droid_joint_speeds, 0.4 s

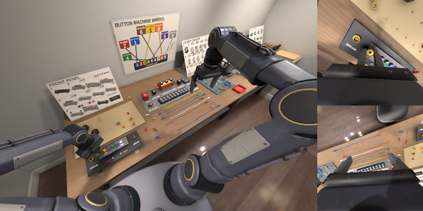R joints 25 2 19 82 -21 94 -8, 381 -366 355, 0 0 -100, 0 100 0, 110. L joints 47 23 52 129 -53 51 -91, 333 237 83, 0 0 -100, 73 -69 0, 21. Torso joints 494. Base. Camera 47 -24 704, 62 -20 -75, -31 -95 0

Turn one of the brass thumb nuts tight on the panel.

[0.00, 0.00, 0.00, -0.01, 0.00, 0.01, 0.00, 0.00, 0.26, 0.16, 0.36, 0.00, -0.18, 0.18, -1.76, 1.00, -0.002, 0.000, 0.000, 0.000]
